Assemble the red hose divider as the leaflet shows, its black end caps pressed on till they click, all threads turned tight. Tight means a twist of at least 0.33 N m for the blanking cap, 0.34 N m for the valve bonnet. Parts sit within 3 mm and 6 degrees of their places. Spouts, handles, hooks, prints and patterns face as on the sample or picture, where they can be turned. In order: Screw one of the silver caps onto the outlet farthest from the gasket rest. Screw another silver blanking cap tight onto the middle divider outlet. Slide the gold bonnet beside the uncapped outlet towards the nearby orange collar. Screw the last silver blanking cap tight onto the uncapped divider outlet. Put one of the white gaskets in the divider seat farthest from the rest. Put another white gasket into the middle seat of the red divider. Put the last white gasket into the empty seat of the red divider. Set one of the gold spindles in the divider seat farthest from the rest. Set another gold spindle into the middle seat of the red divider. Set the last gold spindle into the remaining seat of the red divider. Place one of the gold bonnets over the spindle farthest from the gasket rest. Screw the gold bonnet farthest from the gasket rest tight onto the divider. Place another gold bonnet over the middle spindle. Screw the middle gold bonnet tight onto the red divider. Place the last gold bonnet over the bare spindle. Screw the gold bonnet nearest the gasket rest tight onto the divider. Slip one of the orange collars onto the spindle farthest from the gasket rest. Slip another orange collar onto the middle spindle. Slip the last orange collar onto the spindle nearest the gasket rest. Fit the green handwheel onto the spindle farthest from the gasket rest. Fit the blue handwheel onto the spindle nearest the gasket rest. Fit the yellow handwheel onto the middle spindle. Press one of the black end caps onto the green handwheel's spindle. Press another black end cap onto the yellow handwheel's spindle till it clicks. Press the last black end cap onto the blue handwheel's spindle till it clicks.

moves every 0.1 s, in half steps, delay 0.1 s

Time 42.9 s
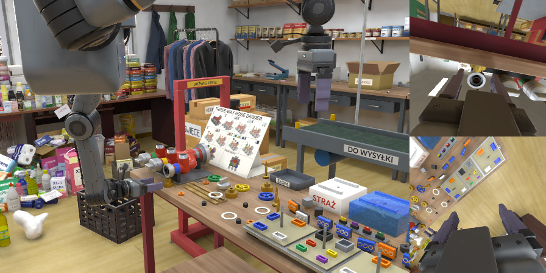C515 R561543472500600500513500401094e524457410 L447647617580508559441501581062e397567553

hold
hold
L507502505
L515504513
L523504520502500499500
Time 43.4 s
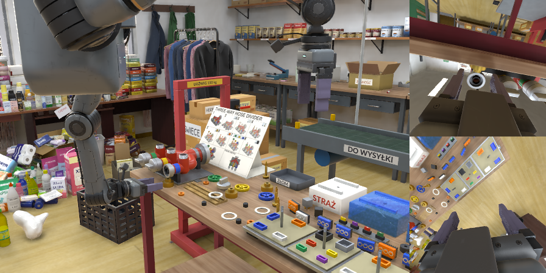C515 R561543472500600500513500401094e524457410 L448647618580508559441501581062e398567554

L527504523
L528506520
L526506521
L522504518
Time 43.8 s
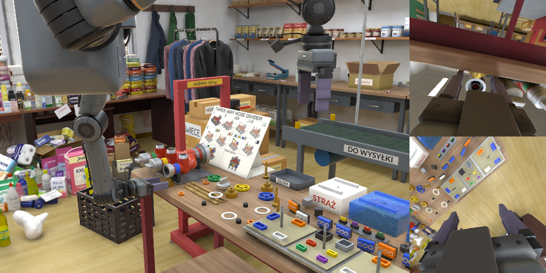C515 R561543472500600500513500401094e524457410 L453648622580508559441501581062e404569555

L518504514
L513504509
L512502507
hold
